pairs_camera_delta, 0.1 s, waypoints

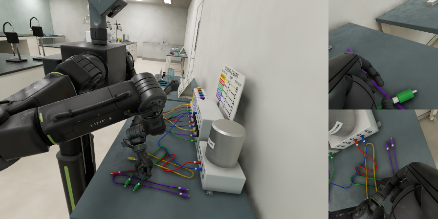R -32 31 561, -22 -11 97, 33 93 18, 11, tips 14 23 90, 15 56 92, 5 36 63, -9 34 55, -18 33 50. L -105 302 752, -30 96 0, -87 -27 40, 10, tips 14 -23 90, 15 -55 92, 6 -37 61, -9 -34 53, -19 -34 47. Base. Camera 628, 9 -91 -41

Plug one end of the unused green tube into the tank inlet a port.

R: position x=-1 y=+0 z=+0 grip=-1 thumb thumb_x=+0 thumb_y=+0 thumb_z=-1 index index_x=+0 index_y=-1 index_z=+0 middle middle_x=+0 middle_y=+0 middle_z=-1 ring ring_x=+0 ring_y=+1 ring_z=+0 little little_x=+1 little_y=+0 little_z=-1 | L: position x=+3 y=-4 z=+4 rotation rx=+0.0 ry=+0.0 rz=+0.1 grip=+1 index index_x=+0 index_y=+0 index_z=+0 middle middle_x=+0 middle_y=+0 middle_z=+1 ring ring_x=+0 ring_y=+0 ring_z=+2 little little_x=+0 little_y=+0 little_z=+0 | base forward=+0 left=+0 turn_left=+0.0
